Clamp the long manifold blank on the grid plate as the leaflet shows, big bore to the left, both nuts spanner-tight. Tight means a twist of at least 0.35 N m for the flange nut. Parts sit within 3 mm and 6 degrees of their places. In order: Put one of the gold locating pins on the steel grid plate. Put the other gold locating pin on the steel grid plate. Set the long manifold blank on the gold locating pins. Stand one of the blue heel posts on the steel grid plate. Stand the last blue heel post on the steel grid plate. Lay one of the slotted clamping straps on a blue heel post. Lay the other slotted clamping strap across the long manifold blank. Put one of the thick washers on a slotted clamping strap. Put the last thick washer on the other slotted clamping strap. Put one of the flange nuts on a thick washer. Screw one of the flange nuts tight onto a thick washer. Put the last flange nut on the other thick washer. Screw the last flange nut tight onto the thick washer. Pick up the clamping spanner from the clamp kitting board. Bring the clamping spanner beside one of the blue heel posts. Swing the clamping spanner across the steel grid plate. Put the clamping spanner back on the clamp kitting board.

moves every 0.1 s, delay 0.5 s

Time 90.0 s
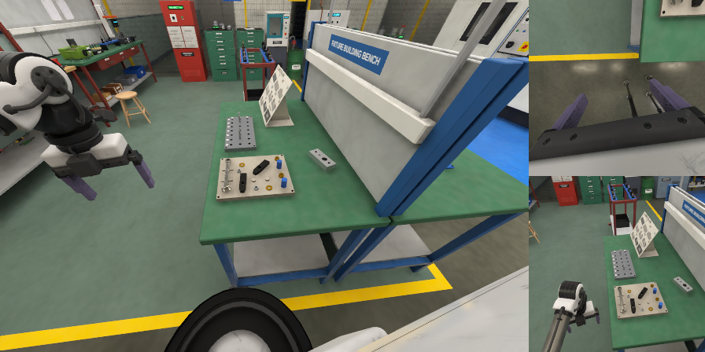C544 R421580316500600500595500530110e413549230 E482544

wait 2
B500501499
B501503497
B501505496
B501507495
B501508494
B502510492
B502512491
B503513489
B503514488
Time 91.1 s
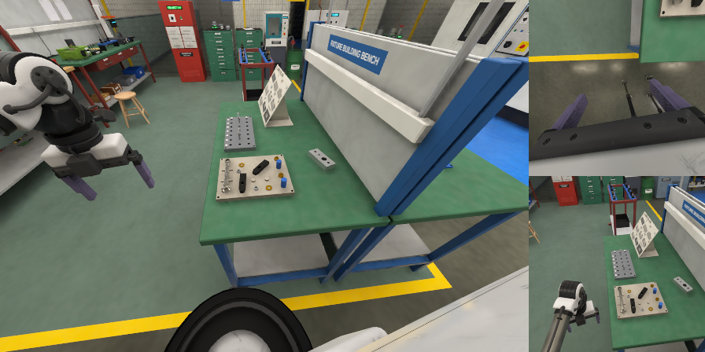C544 R421580316500600500595500530110e413549230 E482544

B503516487
B503518486
B504519485
B504521484
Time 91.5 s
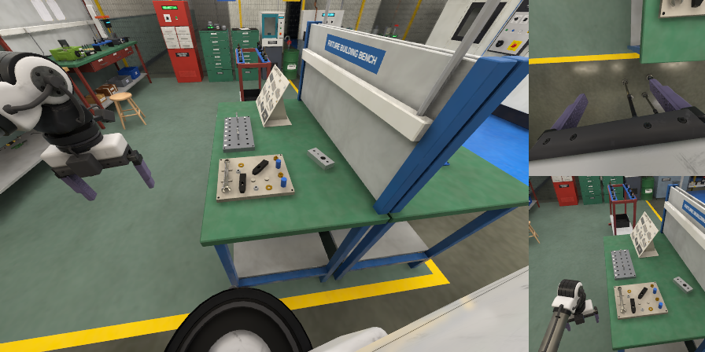C544 R421580316500600500595500530110e413549230 E482544

B504522482
B505524481
B505525480
B505526479
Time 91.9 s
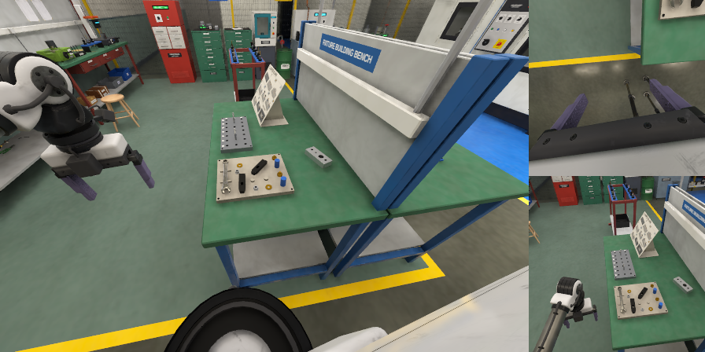C544 R421580316500600500595500530110e413549230 E482544

B505527477
B506529476
B507531475
B507532475
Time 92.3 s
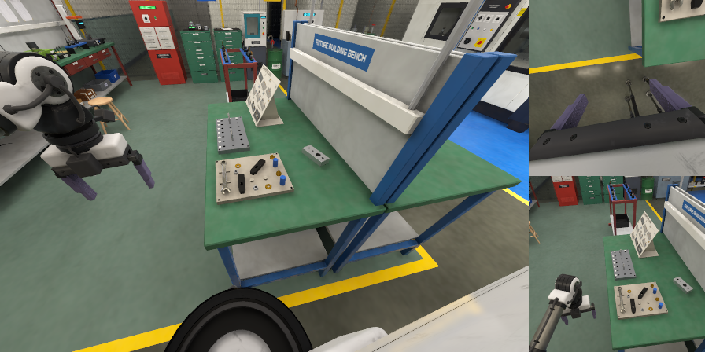C544 R421580317500600500595500530110e413549230 E482544

B507533474
B507534473
B507535471
B507537470
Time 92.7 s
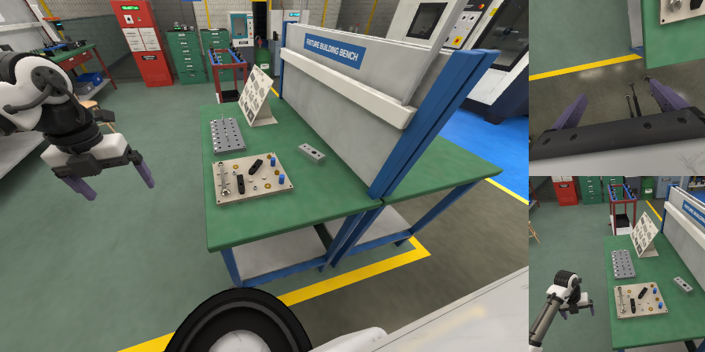C544 R421580316500600500595500530110e413549230 E482544

B508538470
B508539469
B508539468
B508540467
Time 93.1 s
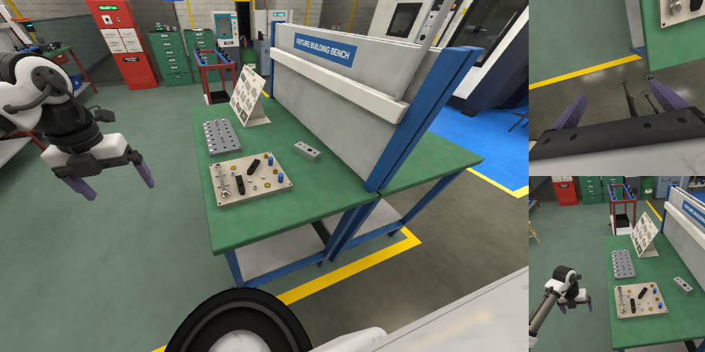C544 R421580316500600500595500530110e413549230 E482544

B509541467
B509543466
B510544465
B510544464
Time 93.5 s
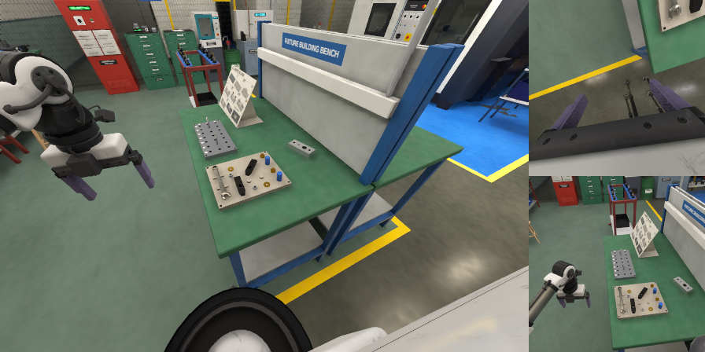C544 R421580316500600500595500530110e413549230 E482544

B510544464
B509545463
B509546463
B510547462
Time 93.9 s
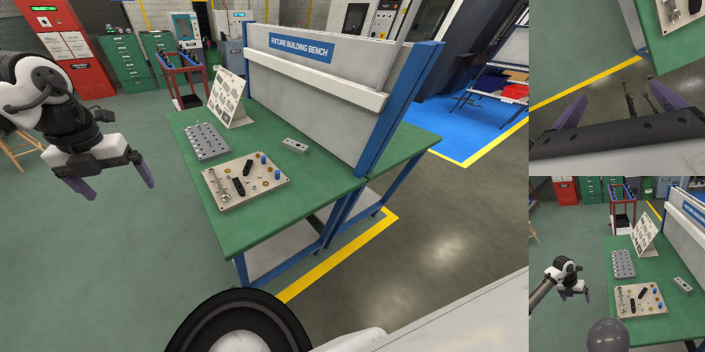C544 R421580316500600500595500530110e413549230 E482544

B510547462
B511548461
B511548461
B511549461
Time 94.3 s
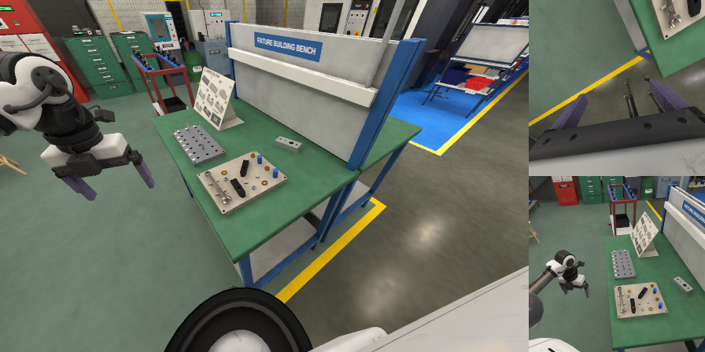C544 R421580316500600500595500530110e413549230 E482544

B510549461
B510549461
B510549460
B511549460
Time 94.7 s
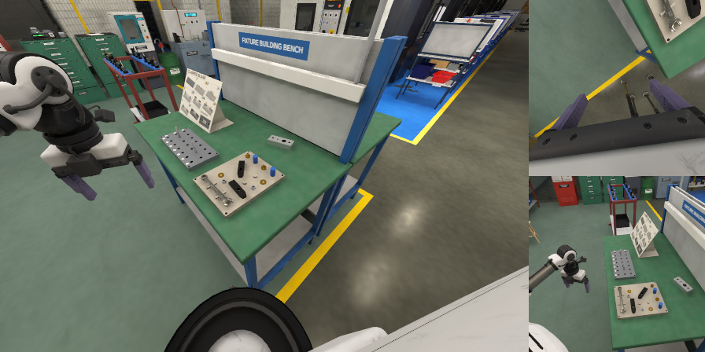C544 R421580316500600500595500530110e413549230 E482544

B511550460
B511550460
B511550460
B511549460
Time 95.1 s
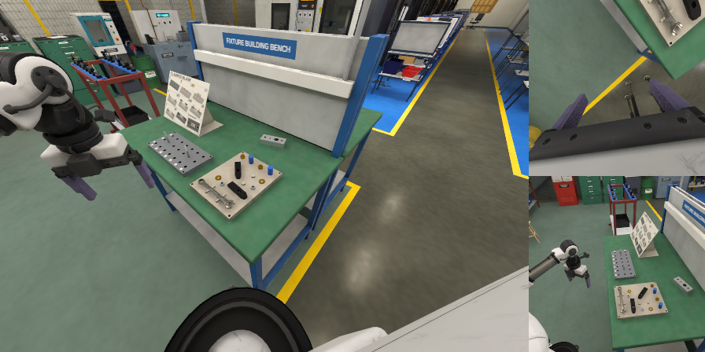C544 R421580316500600500595500530110e413549230 E482544

B511549460
B511549460
B511550460
B510549460
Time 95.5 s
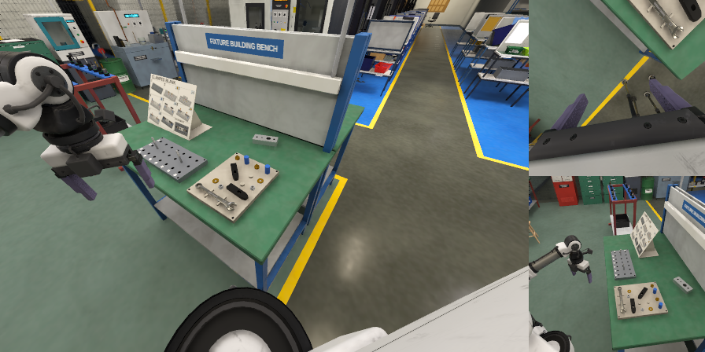C544 R421580316500600500595500530110e413549230 E482544

B510549460
B510548461
B511548462
B510547462
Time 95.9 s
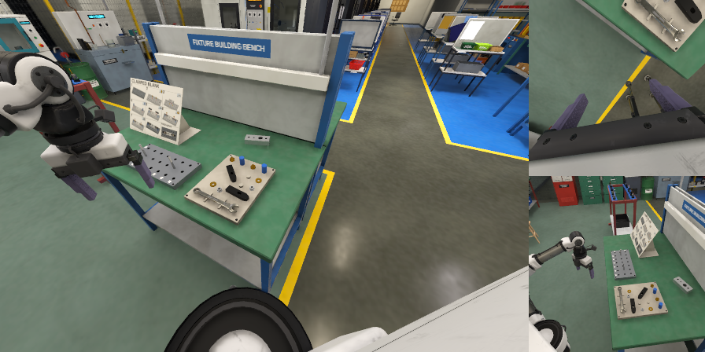C544 R421580316500600500595500530110e413549230 E482544

B510547462
B510546462
B510546463
B510545464
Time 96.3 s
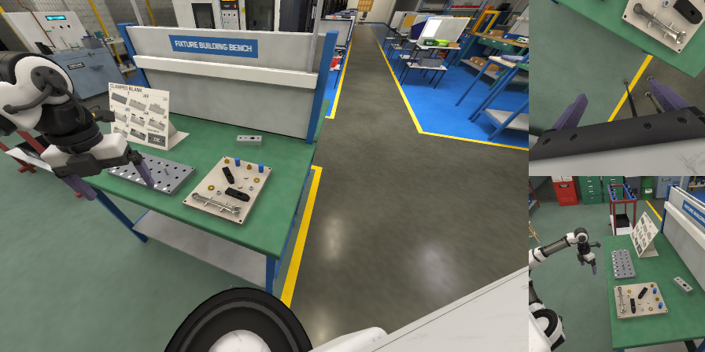C544 R421580316500600500595500530110e413549230 E482544

B509544465
B509543465
B509543465
B509542466
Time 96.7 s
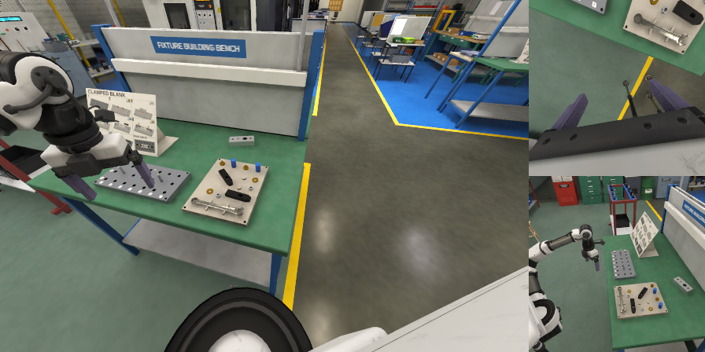C544 R421580317500600500595500530110e413549230 E482544

B509541467
B508540468
B508539469
B508538469
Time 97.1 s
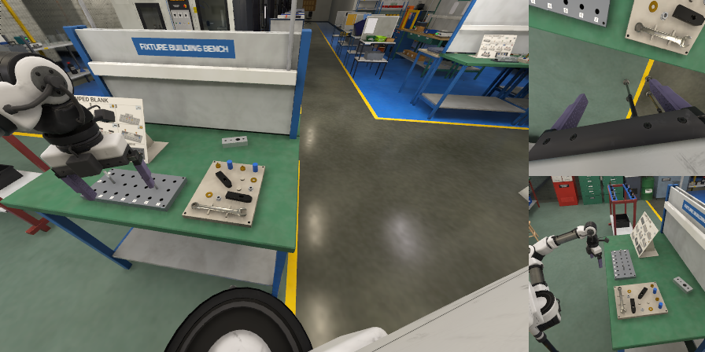C544 R421580316500600500595500530110e413549230 E482544

B508537470
B507536471
B507535472
B507533473
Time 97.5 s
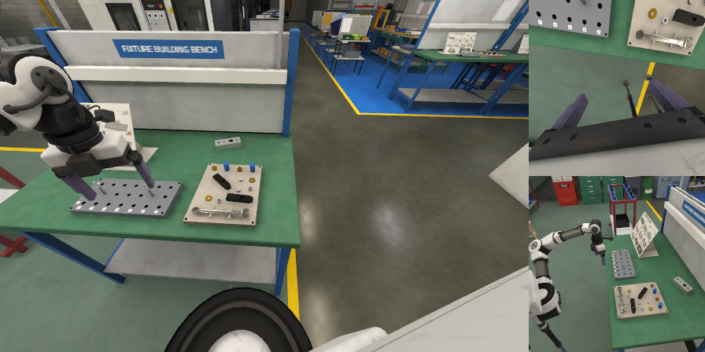C544 R421580316500600500595500530110e413549230 E482544

B507532474
B506531475
B506530476
B506528478
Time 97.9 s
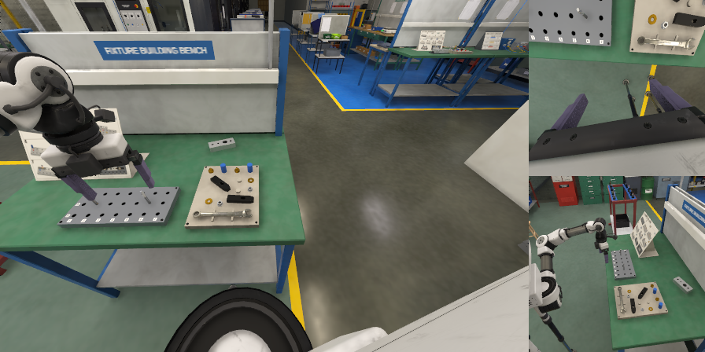C544 R421580316500600500595500530110e413549230 E482544

B505527479
B505525479
B505524480
B505523482
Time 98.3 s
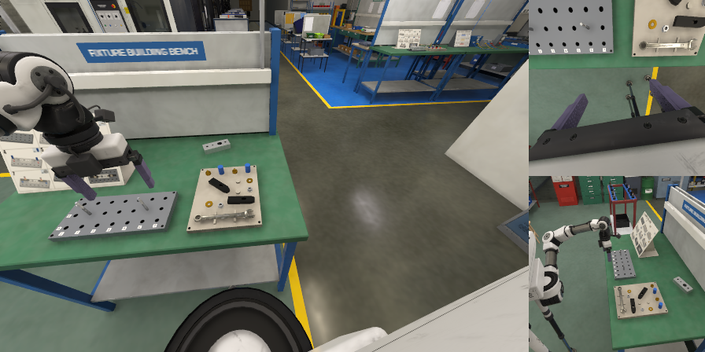C544 R421580316500600500595500530110e413549230 E482544

B504521483
B503520484
B503518485
B503517487
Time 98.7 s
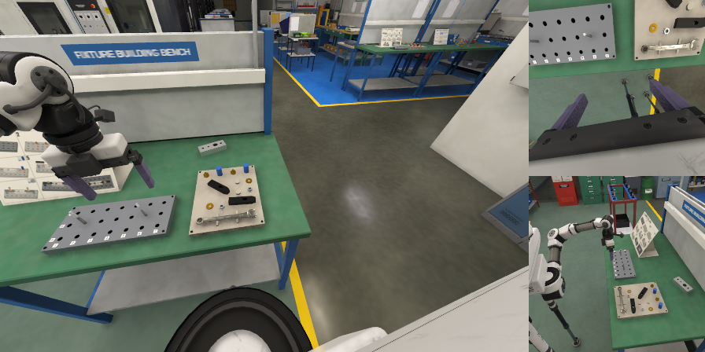C544 R421580316500600500595500530110e413549230 E482544

B503515488
B503513489
B503512490
B502510492
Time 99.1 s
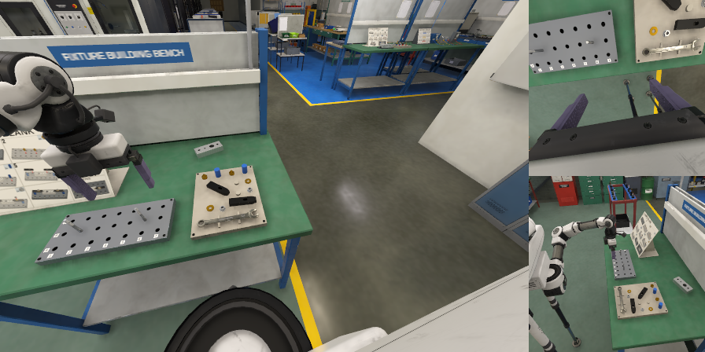C544 R421580316500600500595500530110e413549230 E482544

B501509493
B501507495
B501505496
B501504497
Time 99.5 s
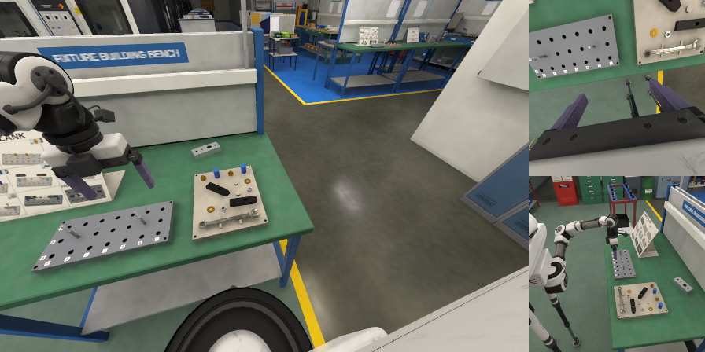C544 R421580316500600500595500530110e413549230 E482544

hold
B502503499
B507507500
B516516500
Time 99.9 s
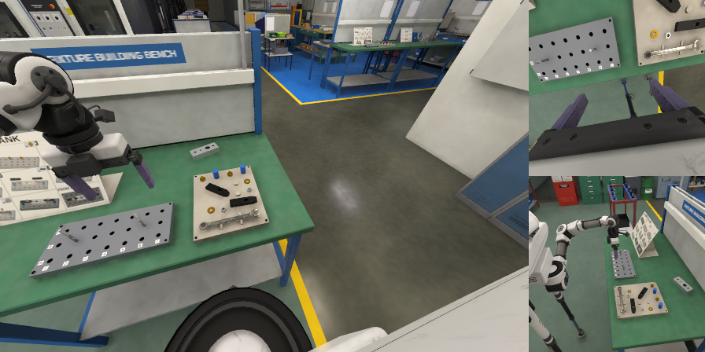C544 R421580316500600500595500530110e413549230 E482544

B526526500
B533533500
B537537499
B538538499
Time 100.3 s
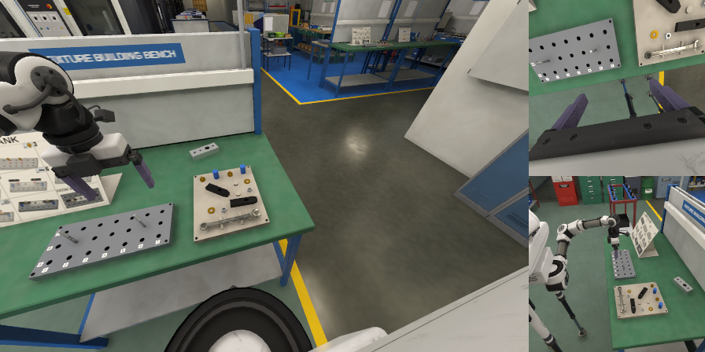C544 R421580317500600500595500530110e413549230 E482544

B537537499
B533533500
B526526500
B517517500
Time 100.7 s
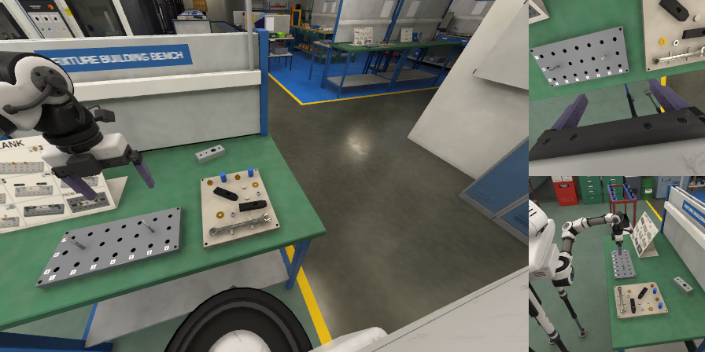C544 R421580316500600501595500530110e413549230 E482544

B508508500
hold
hold
hold
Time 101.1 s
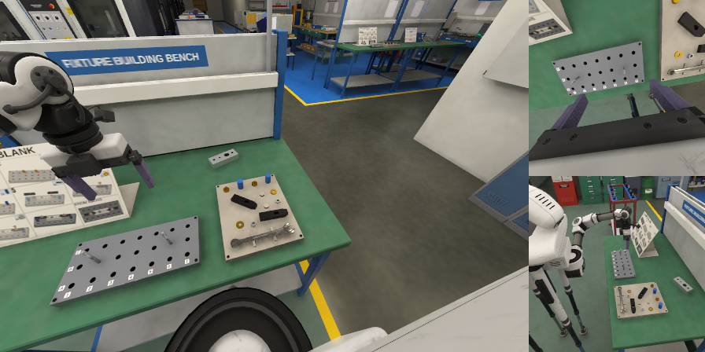C544 R421580316500600500595500530110e413549230 E482544

hold
hold
E507500
E529500
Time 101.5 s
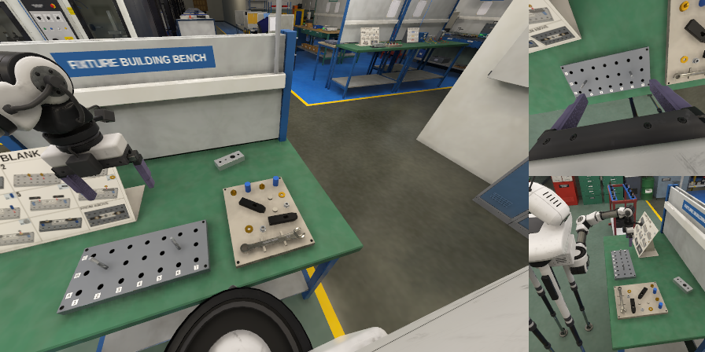C544 R421580316500600500595500530110e413549230 E482544

E560500
E585500
E593500
E576500
hold
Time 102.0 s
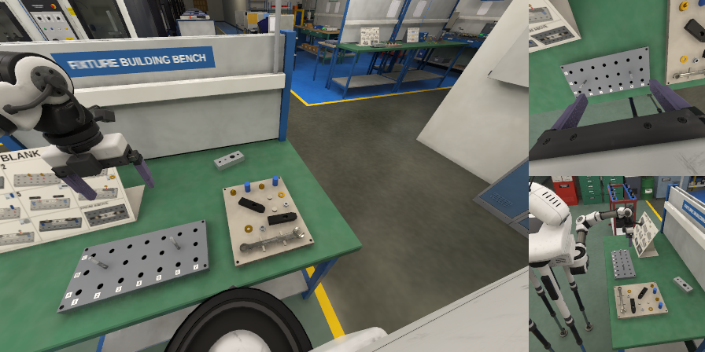C544 R421580317500600500596500530110e413549231 E483544

hold
hold
hold
hold
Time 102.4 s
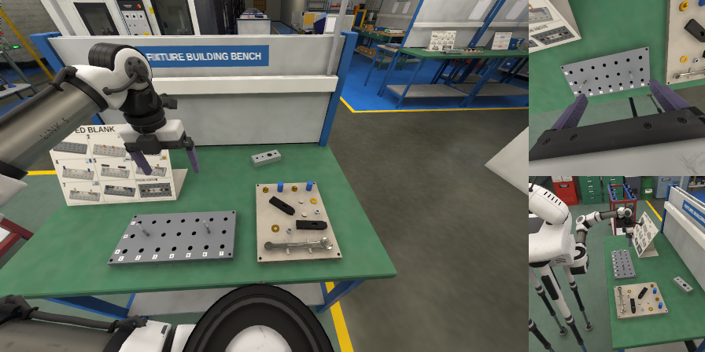C544 R450580336500600501600500502110e417549255 E499544

hold
hold
R506501499
R515503497500499500500
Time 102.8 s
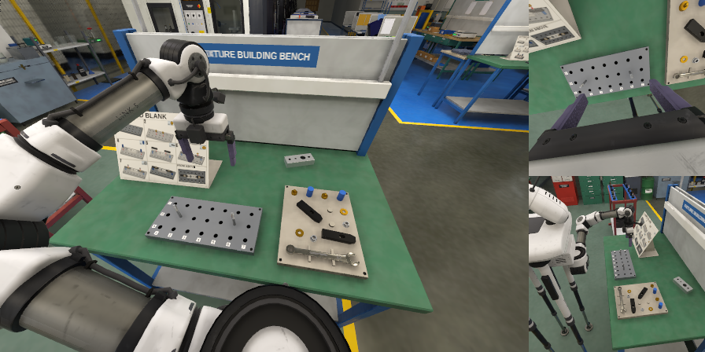C544 R467580343500600501599500486110e423549268 E508544

R528505495500498500500
R540507493500498500500e507492511
R548508491500498500500e510489515
R551509490500497500500e512488518
R553509490500497500500e514488522
R553509490500497499500e516491526
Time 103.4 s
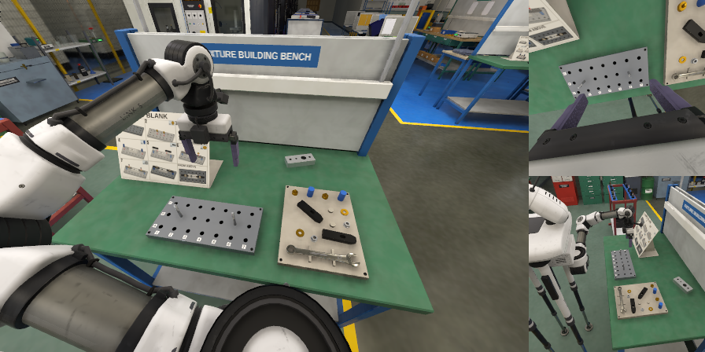C544 R470580342500600501599500486110e423549269 E508544

R553509491500497499500e516502534
R553509491e518504537
R553509491499498500500e521505540
R553509490500497500500e526505541
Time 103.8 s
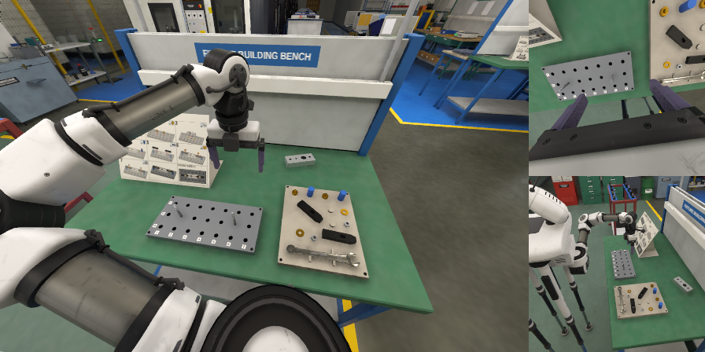C544 R488583338499600501599501490110e427545275 E508544

R553510490500497500500e529503539
R552510490500497499500e532507540
R550509491500497499500e534505536
R545508492500498499500
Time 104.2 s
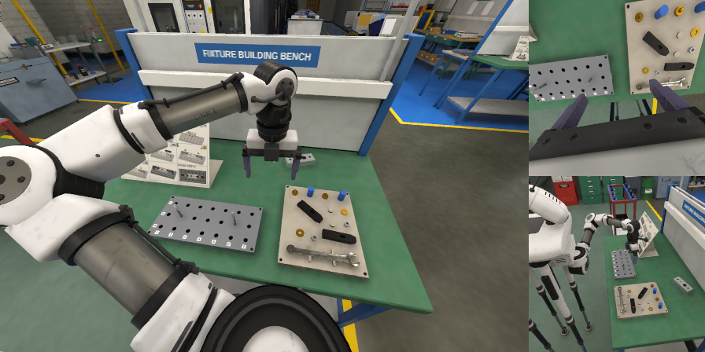C544 R510587334500600501600500494110e434544288 E508544

R534506494500499500500
R522503496500499500500e518503515
R510501498e509507510
Re501505504
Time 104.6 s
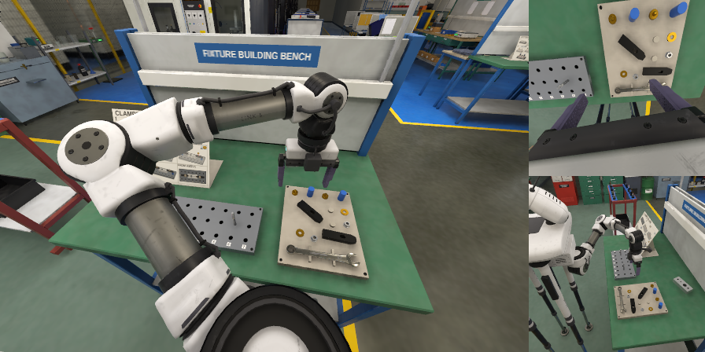C544 R532591330499600500600501498110e446545304 E508544

hold
hold
R498504506500500500460
R495509514500500500460
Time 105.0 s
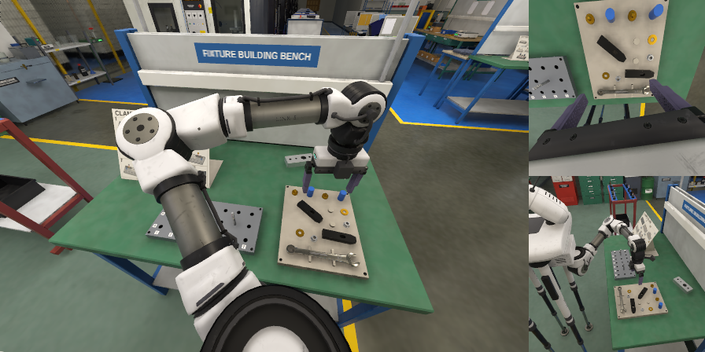C544 R546594327499600500600501500110e458545314 E508544

R491516526500500500460
R488522536
R485526543500500499460e494518503
R484528546500500499460
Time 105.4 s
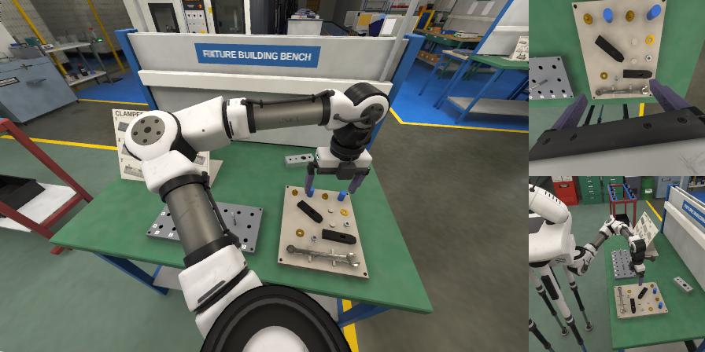C544 R547594327500600500600500501110e458547315 E508544

R483528547501500500469
R484529546501500500500
R487531539e500517505
R490533531
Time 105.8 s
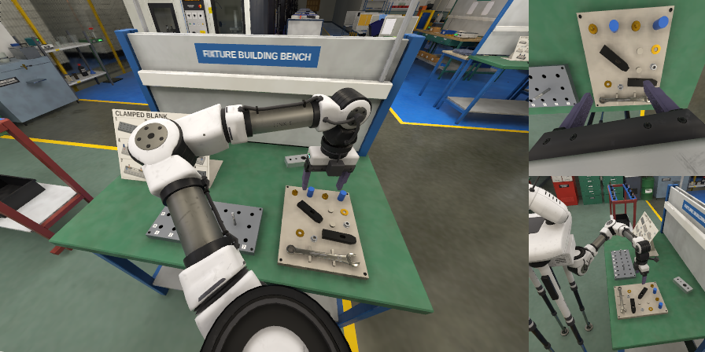C544 R544600336500600500600500500083e457552316 E508544

R493534520
R496533512
R499527505
R500520501e500506501
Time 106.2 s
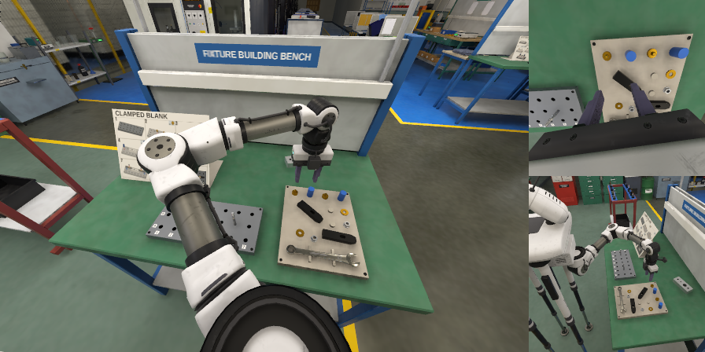C544 R538611355500600500600500500041e455560318 E508544

R500511499e498502499
hold
R500500500
hold
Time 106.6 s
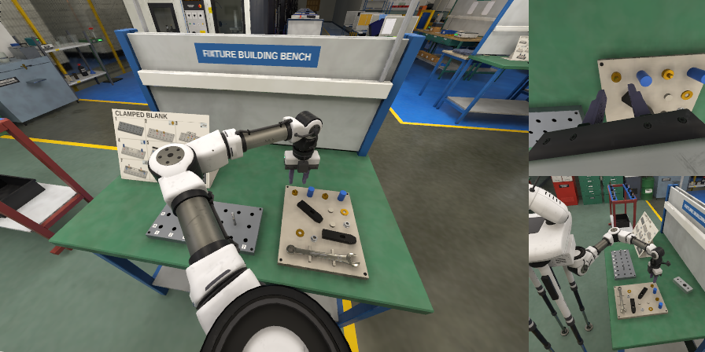C544 R535625365500600500600500500039e455568320 E508544

R500501500
R500506500
R500513501
R500519501
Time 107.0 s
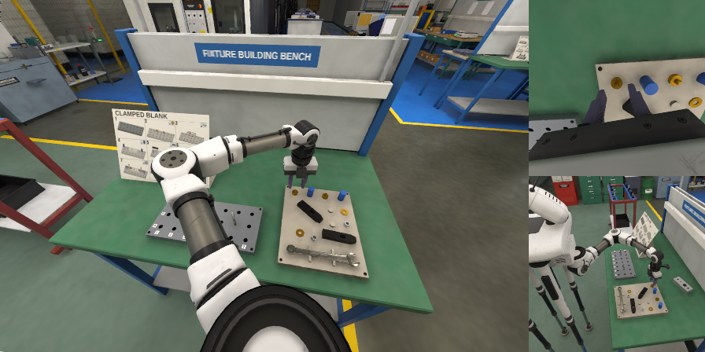C544 R535630365501600500600499500039e455570320 E508544

R500520501
R500517500
R500512500
R500506500
R500502500
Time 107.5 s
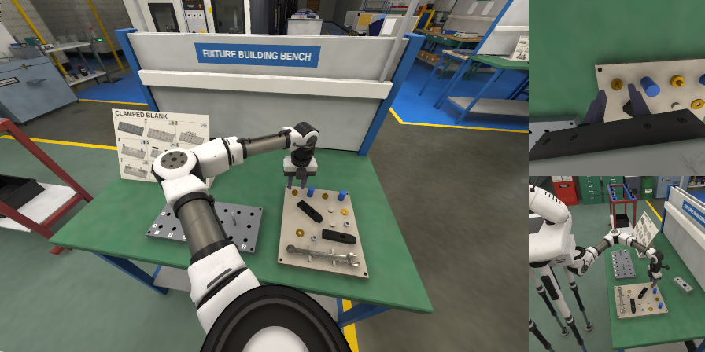C544 R535633365500600500600500500039e455571320 E508544

hold
R500500500500500500461
hold
hold
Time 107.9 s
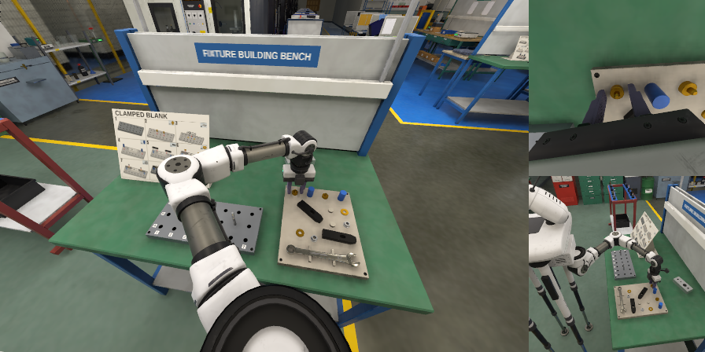C544 R535640365500600500600500500039e455575321 E508544

hold
hold
hold
hold
hold
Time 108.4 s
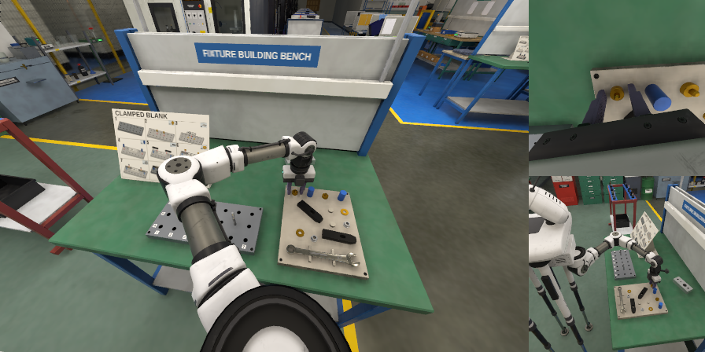C544 R535640365500600500600500500039e455575321 E508544

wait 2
R500493500
R500484500e500489499
R500472500e500482498
R499464499e501480498
R495455498e497477494
R487452496
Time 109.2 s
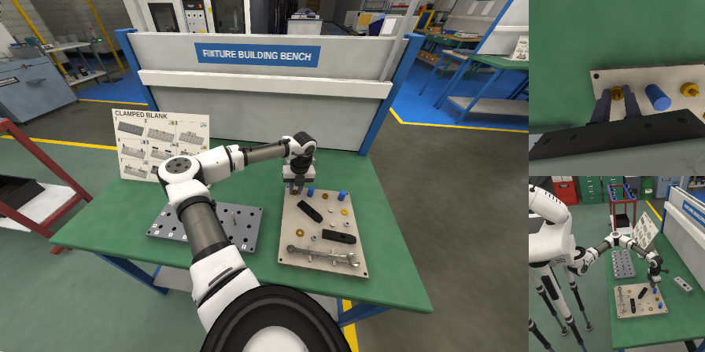C544 R535640365500600500600500500022e455575321 E508544

R472461492
R458476487
R449490484e462497466
R446497483e462499462
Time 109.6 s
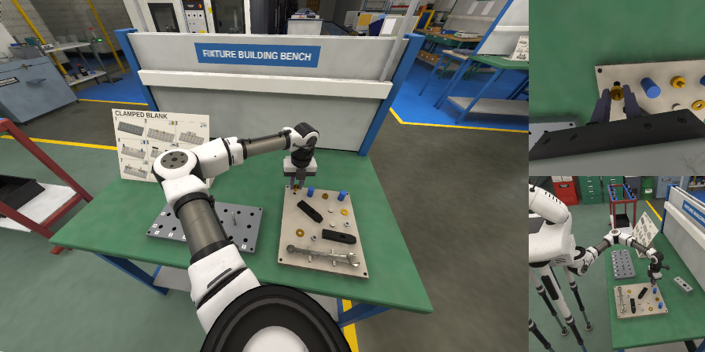C544 R534630365500600500600500500022e455570320 E508544

R446500482e464501460
R446500482e467503459
R446500482
R446500482
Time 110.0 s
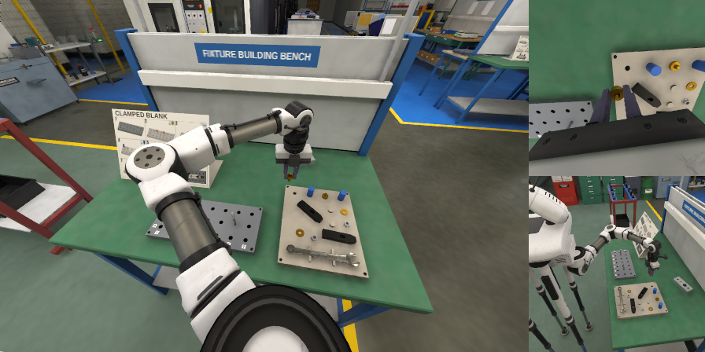C544 R524615362501600501600499500022e447563313 E508544

R446500483
R446500483e479505456
R446500483e481504454
R446500483e485503456
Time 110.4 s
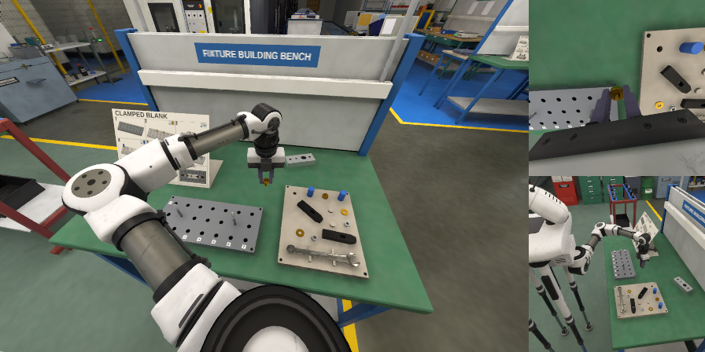C544 R502614355501600501600499500022e432563296 E508544

R446500483e488506459
R447500483e490507460
R448502483e493507464
R452506484500500500500e495507467
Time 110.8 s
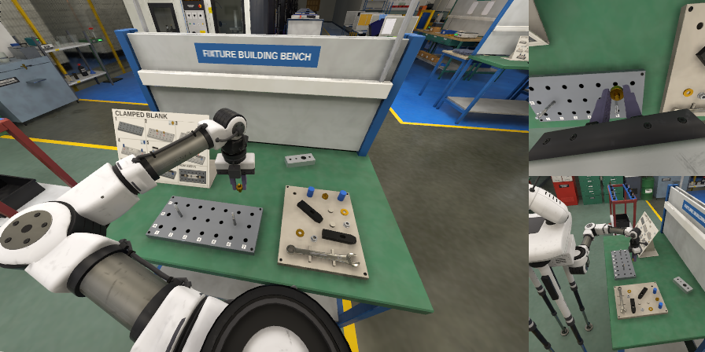C544 R479614348501600500600499500022e422567278 E508544

R464514488
R477521493
R489527497
R495528499
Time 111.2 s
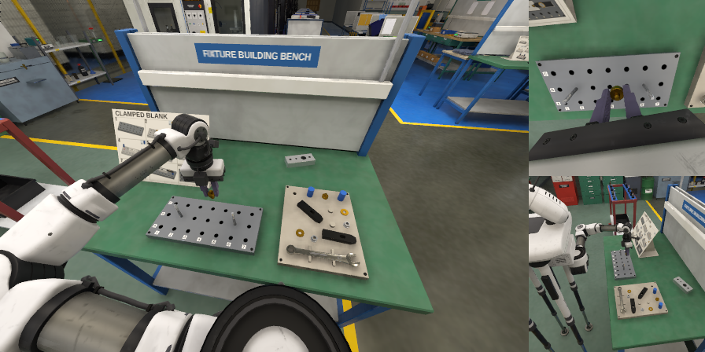C544 R457614341500600500600500500022e416569261 E508544

R499525499
R500519500e500506499
R500510500
R500503500
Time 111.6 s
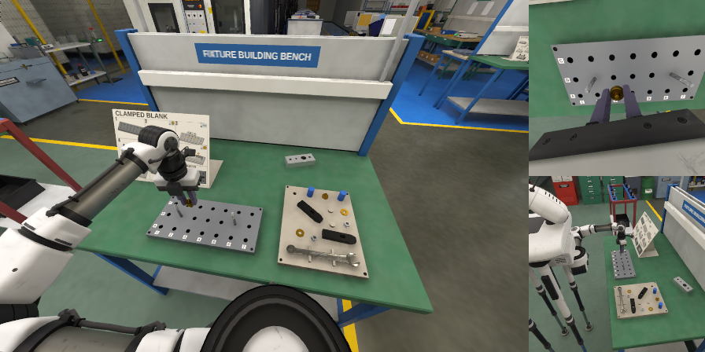C544 R442619337501600500600499500022e414573251 E508544

hold
hold
R500503500
R500507500
